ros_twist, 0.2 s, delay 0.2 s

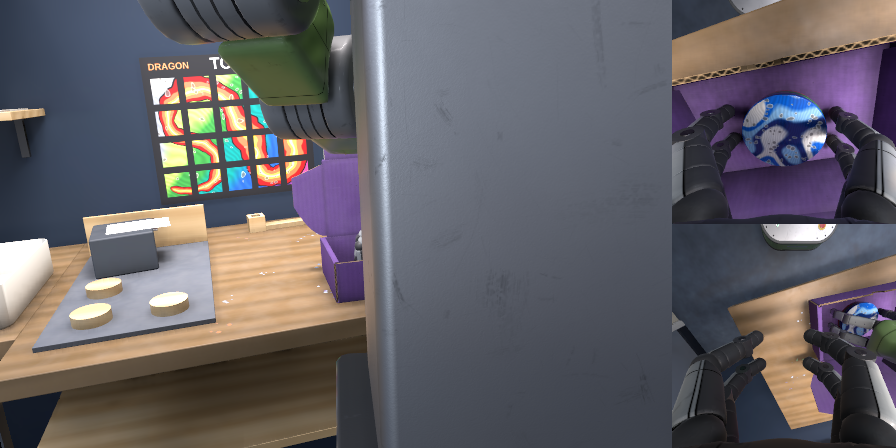R 485 -154 169, 7 7 -99, -1 100 7, 44, tips 18 -30 146, 18 30 146, -18 30 146, -18 -30 146. L 505 43 17, 0 0 -100, 4 100 0, 105, tips 19 58 147, 18 -63 146, -18 -61 147, -18 61 147. Base. Camera -301 132 320, 97 1 -26, 0 -100 -6

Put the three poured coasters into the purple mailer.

right_twist: {linear: {x: 0.000, y: 0.000, z: 0.000}, angular: {x: 0.00, y: 0.00, z: 0.00}}
right_gripper: {position: 0.044}
right_thumb: {thumb_x: 0.000, thumb_y: 0.000, thumb_z: 0.000}
right_index: {index_x: 0.000, index_y: 0.000, index_z: 0.000}
right_middle: {middle_x: 0.000, middle_y: 0.000, middle_z: 0.000}
right_ring: {ring_x: 0.000, ring_y: 0.000, ring_z: 0.000}
left_twist: {linear: {x: -0.001, y: 0.010, z: 0.222}, angular: {x: 0.00, y: 0.00, z: 0.00}}
left_gripper: {position: 0.091}
left_thumb: {thumb_x: -0.005, thumb_y: -0.043, thumb_z: 0.000}
left_index: {index_x: 0.000, index_y: 0.047, index_z: 0.007}
left_middle: {middle_x: 0.000, middle_y: 0.046, middle_z: 0.004}
left_ring: {ring_x: 0.000, ring_y: -0.043, ring_z: 0.005}
cmd_vel: {linear: {x: 0.000, y: 0.000}, angular: {z: 0.00}}
